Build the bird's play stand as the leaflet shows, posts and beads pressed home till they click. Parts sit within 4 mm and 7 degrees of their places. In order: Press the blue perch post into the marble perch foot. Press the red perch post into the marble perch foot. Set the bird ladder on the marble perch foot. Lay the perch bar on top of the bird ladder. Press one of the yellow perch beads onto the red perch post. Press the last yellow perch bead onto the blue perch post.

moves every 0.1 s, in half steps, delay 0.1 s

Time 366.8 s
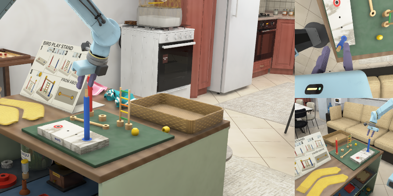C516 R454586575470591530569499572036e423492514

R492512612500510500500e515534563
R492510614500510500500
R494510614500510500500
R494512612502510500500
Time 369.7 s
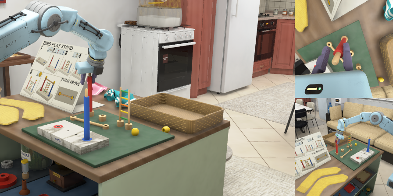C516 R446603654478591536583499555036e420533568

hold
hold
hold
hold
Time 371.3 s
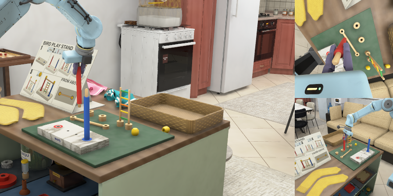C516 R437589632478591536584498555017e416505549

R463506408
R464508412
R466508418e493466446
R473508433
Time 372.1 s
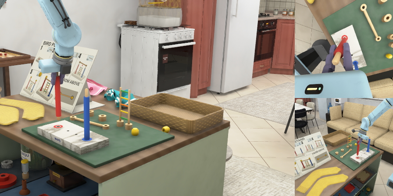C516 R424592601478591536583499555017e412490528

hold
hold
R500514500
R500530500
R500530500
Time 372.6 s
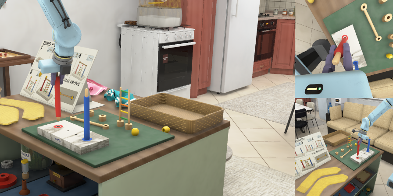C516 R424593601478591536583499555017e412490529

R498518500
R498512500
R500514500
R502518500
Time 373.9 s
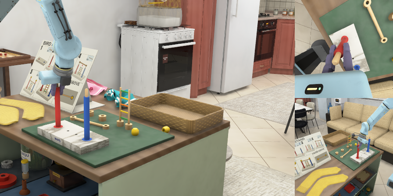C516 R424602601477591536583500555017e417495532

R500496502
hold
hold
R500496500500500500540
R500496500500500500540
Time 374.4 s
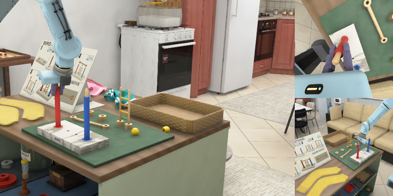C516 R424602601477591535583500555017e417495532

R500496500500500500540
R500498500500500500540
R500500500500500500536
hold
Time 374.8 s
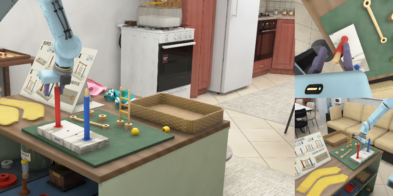C516 R424601601477591536583500555050e416494532

hold
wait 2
R502500500
R504496502
R504480502
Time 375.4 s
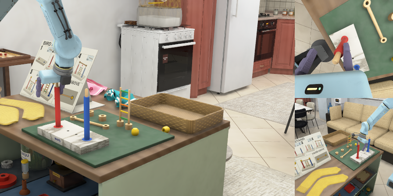C516 R424601601477591535583499555072e416494532

R504460502
R504434502
R510418503500504500500
R538434506496524500500
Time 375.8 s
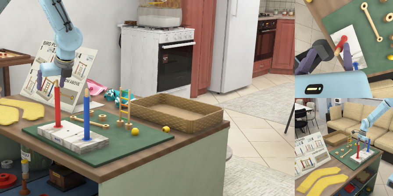C516 R425593601477591536583500555072e412490530

R571460514492544500500e488496505
R591486521490552501500
R597500519492556502500
R593512517492556500500
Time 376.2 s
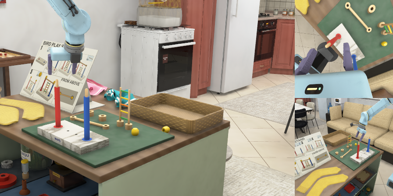C516 R435583603485592536594501535072e408489530

R593518517490558499500
R591526517490556499500
R591532517490556499500
R589536515490556499500
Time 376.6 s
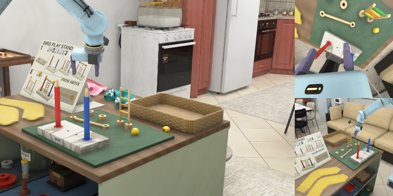C516 R458586607501595532599504488072e411495540

R589538515492556500500
R587538514492554500500
R579536512492550500500
R560528509494538500500
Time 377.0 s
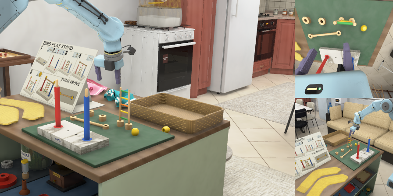C516 R476593610510596524588502453072e415509553

R542520506496526500500
R522510503498514498500
hold
hold
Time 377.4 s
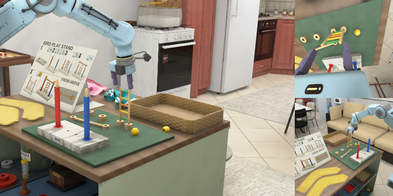C516 R488598612516597516572500431072e418518560

hold
R502522504
R506542506
R508548508
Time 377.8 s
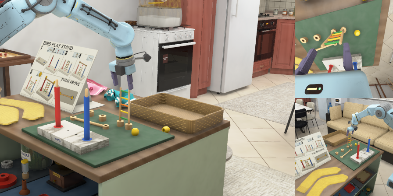C516 R488599612516597516572500431072e418519560

R506540508500498500500
R500526506
R498512504
R496502502
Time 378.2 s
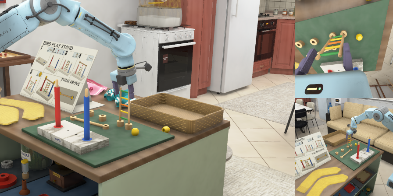C516 R489608614516597516573500432072e420524562

R498502502
hold
hold
R500498500500500500460
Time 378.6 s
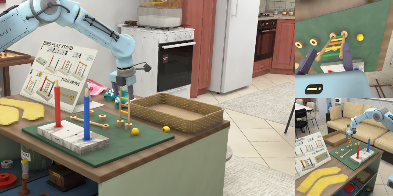C516 R488609614516597516573500432072e420525563

R500500500500500500460
R500500500500500500460
R500500500500500500460
R500500500500500500490
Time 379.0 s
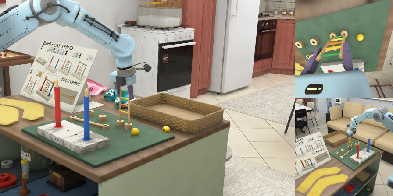C516 R488609615516597516573500432055e420525563

R500500500500500500490
R500498500500500500490
R500484500
R500468500e499482490
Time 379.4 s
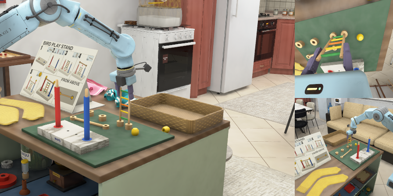C516 R488608615516597516573500432055e420525563

R496456498e497474486
R490450492e487466485
R467456472
R442468453
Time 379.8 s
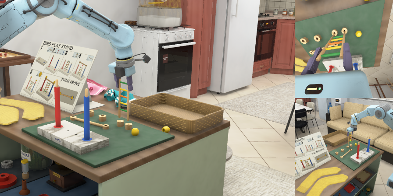C516 R486599613516597517573500432055e418519560

R427478444
R423486440
R423496438
R421500438
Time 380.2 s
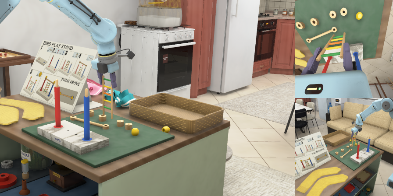C516 R471595601516597517573500432055e408503553

R423504440
R425506438
R427506440e468460458
R433506448e470468466
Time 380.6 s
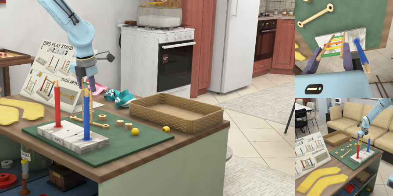C516 R454596587516597517573500432055e398492545

R450506461e469478482
R465504474e478488491
R485502485
hold
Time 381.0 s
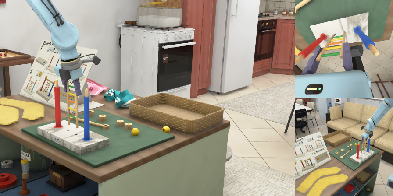C516 R444597579516597517573500432055e392486540

R500500502
hold
R500502500
R500516500
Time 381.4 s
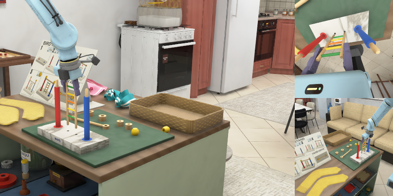C516 R444597579516597516573500432055e391486539

R500528502
R500526502
R500516500
R500512500
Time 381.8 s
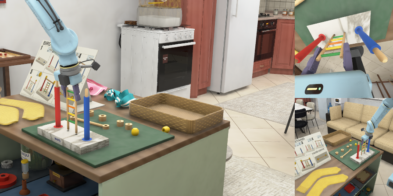C516 R444601580516597516573500432055e394488541

R500514500
R500520500
R500524500
R500518500
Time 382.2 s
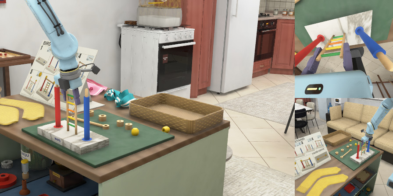C516 R444604579516597516573500432055e396490543

R500508500
R502502500500496500500
R502502502500494500500
R502502502500496500500
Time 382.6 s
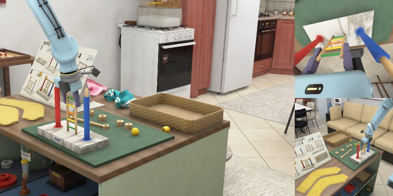C516 R444607580515597517574500433055e398491543

hold
R500502500
hold
R500502500500498498512
hold
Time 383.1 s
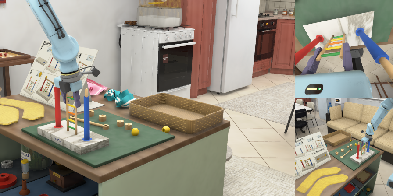C516 R444607580515597517575500434055e398491543

hold
R500500502500500500500
R500500500
R502500498
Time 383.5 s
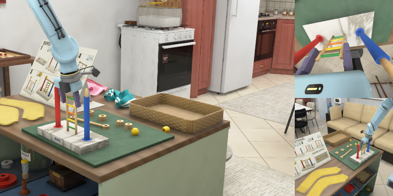C516 R444607580515597517575500434067e398491543

R502496498
R504480498
R504460500500498500500
R507446510498488500500
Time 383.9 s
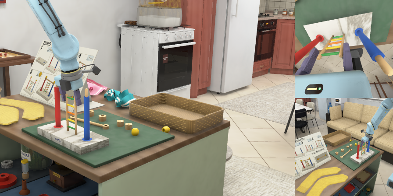C516 R445604579515597517575500434067e397490542

R515446527496476500500
R522470547494462500500
R525498561492450500500
R523518565492444500500
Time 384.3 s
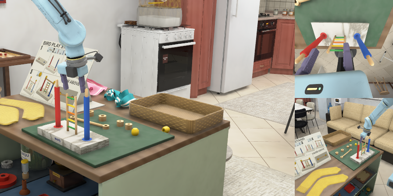C516 R448595587512598517588498453067e395488541

R519526565492440500500
R511530561492442498500
R505536560492442498500
R501542556492444500500e538548532
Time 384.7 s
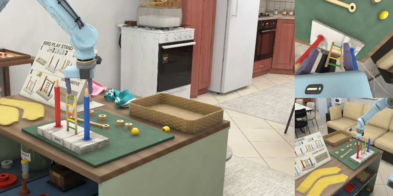C516 R451601601506599514600495496067e403497548

R499548554492444500500e538552534
R495552554492442498500e530556538
R493552552492442498500
R493552552492442500500
